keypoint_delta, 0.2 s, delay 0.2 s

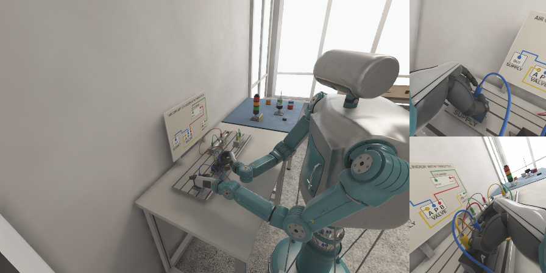R 20 663 901, -85 29 44, 41 -17 90, 8, tips 17 30 106, 18 62 106, 6 44 74. L -89 663 761, -26 39 88, 96 18 21, 14, tips 18 -25 107, 17 -66 108, 6 -44 69. Base. Camera 1589, -4 49 87, 100 9 0

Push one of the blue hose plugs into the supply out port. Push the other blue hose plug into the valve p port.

R501501501499501497502499505t500499501i499505502m500500500 L500500500495500500504501502t500498500i500500500m500500505 B500500500
